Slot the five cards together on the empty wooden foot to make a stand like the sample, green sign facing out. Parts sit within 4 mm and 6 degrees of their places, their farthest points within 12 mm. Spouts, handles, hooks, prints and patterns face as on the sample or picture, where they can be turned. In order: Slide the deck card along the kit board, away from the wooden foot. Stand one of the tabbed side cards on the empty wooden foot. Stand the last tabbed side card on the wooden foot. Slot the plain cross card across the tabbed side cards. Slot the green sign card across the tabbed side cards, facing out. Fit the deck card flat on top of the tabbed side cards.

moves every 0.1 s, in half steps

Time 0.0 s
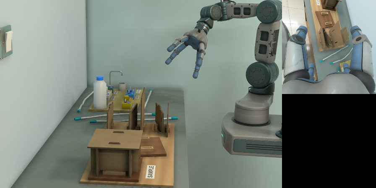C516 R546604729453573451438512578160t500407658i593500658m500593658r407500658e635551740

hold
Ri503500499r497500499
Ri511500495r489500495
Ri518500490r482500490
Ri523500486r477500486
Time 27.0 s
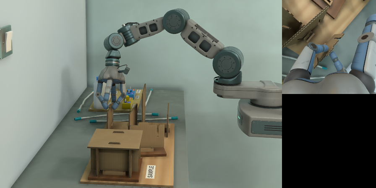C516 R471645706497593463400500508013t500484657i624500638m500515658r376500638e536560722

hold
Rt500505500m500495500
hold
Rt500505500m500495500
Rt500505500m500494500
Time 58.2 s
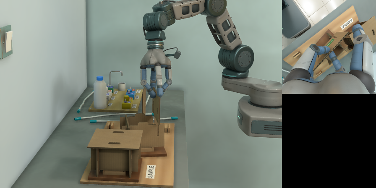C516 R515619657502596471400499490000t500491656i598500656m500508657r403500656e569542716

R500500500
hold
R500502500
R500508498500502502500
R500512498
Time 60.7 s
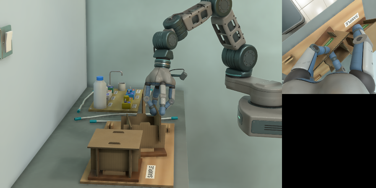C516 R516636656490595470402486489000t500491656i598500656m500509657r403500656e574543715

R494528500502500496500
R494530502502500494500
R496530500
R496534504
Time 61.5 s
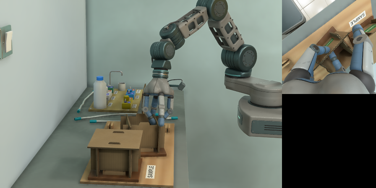C516 R516645656492595471401489489000t500491656i598500656m500508657r403500656e569546713

hold
R500510500500500498500
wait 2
R500506500t500510494m500481488
R500504500t500501500m500501500
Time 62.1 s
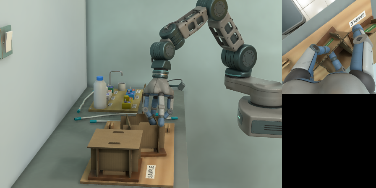C516 R516645656493595471401489489000t500491656i598500656m500509657r403500656e569546713

R500502500t500498500m500502500
Rt500496500m500504500
Rt500496499m500503499
R498500498t500497500
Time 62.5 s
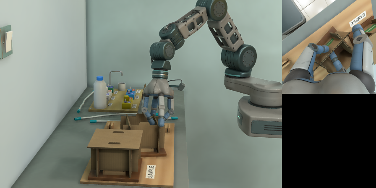C516 R516645656493595471401489489007t500487656i598500656m500513657r403500656e569546713

R500486500i508500496m500503500r492500496
R500468500t500499501i515500491r483500490
R500438502t500499501i518500489r482500489
R498414506t500499501i514500490r483500488
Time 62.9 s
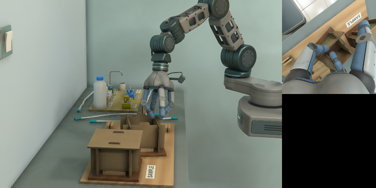C516 R515636656493595471401489489011t500485657i612500647m500515657r387500647e571544714

R496404524500502498500i512500491m500501500r488500491
R493408546500504498500t500499500i509500493
R487432580498506496500r495500496e521492550
R483460606498508494500i503500497
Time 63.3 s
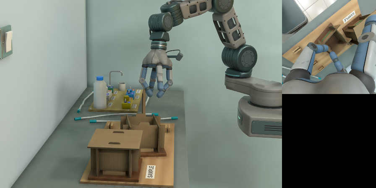C516 R514619668493595470401491492013t500484657i623500639m500516657r378500639e577540722

R482484624498510494500
R480496626498510494500i501500499r499500499
R480500626498510492500
R480500628498510492500
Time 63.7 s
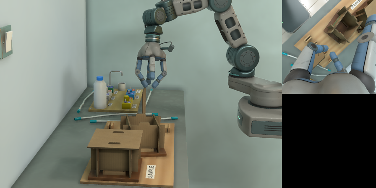C516 R509618695495595469400495500013t500484657i624500638m500516657r376500638e578540733

R480502628498510494500
R482504626498510494500
R484516612498508494500
R485528590500506496500e481524542
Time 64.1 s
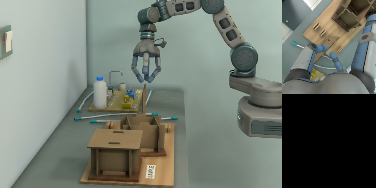C516 R506620720497595467400499506013t500484657i624500638m500516657r376500638e575543744

R491536554
R498532522500502498500
R500520502
R498508500
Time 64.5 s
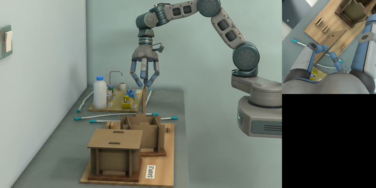C516 R505626725498595467400500507013t500484657i624500638m500516657r376500638e572546747

hold
hold
hold
R500506498
R500512498
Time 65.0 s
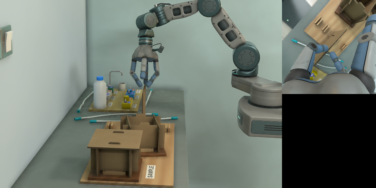C516 R505626725498595468400500508013t500484657i624500638m500516657r376500638e572546747

R500520500
R502524500
R502522498
R500516498
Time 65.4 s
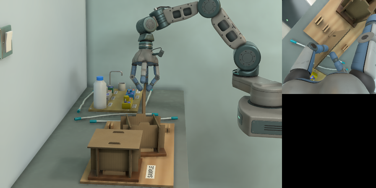C516 R505631725498595467400500508013t500484657i624500638m500516657r376500638e572547747

hold
R500502500
hold
hold
Rt500504500m500495500
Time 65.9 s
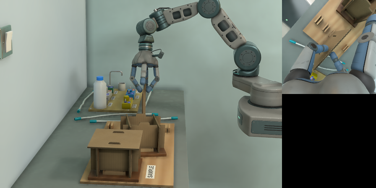C516 R505632725498595468400500508013t500484657i624500638m500516657r376500638e572547747

hold
Rt500505500
Rt500505500m500495500
Rt500505500m500495500
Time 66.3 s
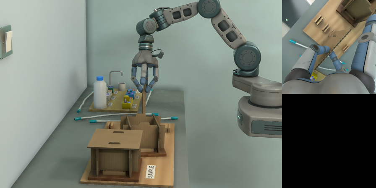C516 R505632725498595468400500508003t500489658i624500638m500511658r376500638e572547747

Rt500503498m500494497
Rt500511493i497500502m500481488r505500504
Rt500519486i494500505m500470477r507500506
Rt500522485i493500506m500468475
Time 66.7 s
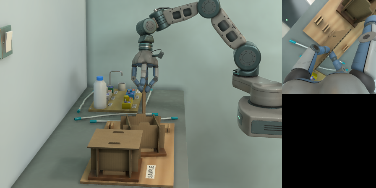C516 R505632725498595468400500508000t500491656i620500641m500509657r381500642e572547747

Ri493500505r507500505
Ri493500505r507500505
Ri493500505r507500505
Ri493500505r507500505
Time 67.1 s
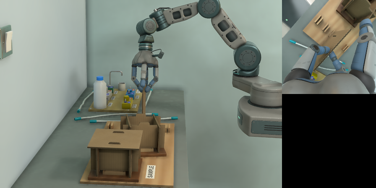C516 R505632725498595468400500508000t500491656i612500647m500509657r388500648e572547747

Ri493500505r507500505
R500496500i493500504r507500504
R500488500i493500504r507500504
R500474500i493500504r507500504
